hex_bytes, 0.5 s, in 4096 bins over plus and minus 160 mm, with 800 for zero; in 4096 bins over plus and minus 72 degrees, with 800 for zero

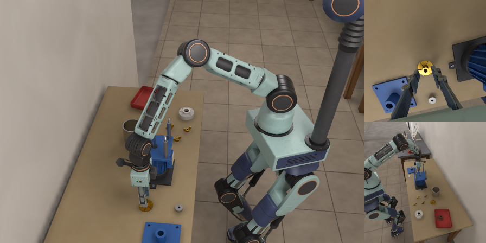R -143 1157 874, 0 100 1, 9 -1 100, 38. Base. Camera 1212, 0 66 75, 100 0 0

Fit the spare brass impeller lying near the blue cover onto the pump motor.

7F97FF8CB800800800B90800800800
